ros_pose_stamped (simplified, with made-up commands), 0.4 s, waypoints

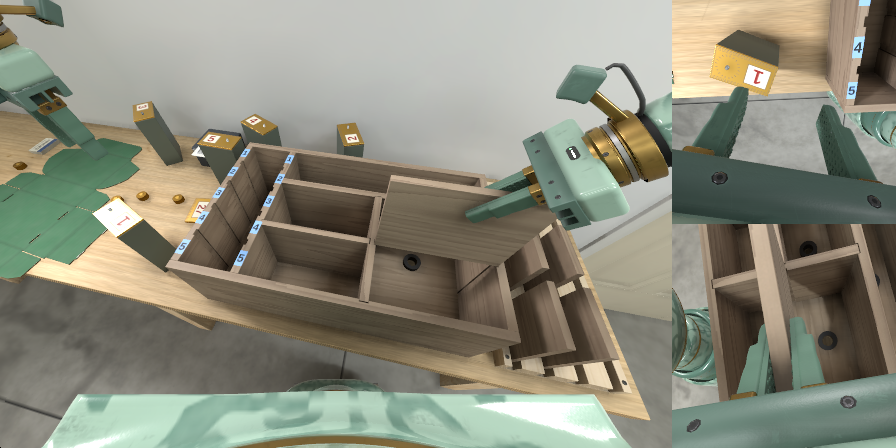R 358 -191 294, 12 61 -78, 98 -20 -1, 12. L 454 378 328, 0 -1 -100, -47 -88 1, 58. Base. Head 0 54. Camera 150 0 548, 58 0 -81, 0 -100 0
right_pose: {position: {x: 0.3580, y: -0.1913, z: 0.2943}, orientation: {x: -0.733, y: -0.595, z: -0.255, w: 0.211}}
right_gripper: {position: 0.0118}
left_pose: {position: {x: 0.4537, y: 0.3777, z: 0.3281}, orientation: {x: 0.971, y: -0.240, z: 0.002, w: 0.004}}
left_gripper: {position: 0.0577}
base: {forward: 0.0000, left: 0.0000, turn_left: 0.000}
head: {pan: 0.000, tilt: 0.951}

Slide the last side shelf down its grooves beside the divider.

right_pose: {position: {x: 0.3594, y: -0.1911, z: 0.1945}, orientation: {x: -0.733, y: -0.594, z: -0.257, w: 0.210}}
right_gripper: {position: 0.0000}
left_pose: {position: {x: 0.4536, y: 0.3776, z: 0.3282}, orientation: {x: 0.971, y: -0.240, z: 0.002, w: 0.004}}
base: {forward: -0.0001, left: -0.0002, turn_left: 0.000}
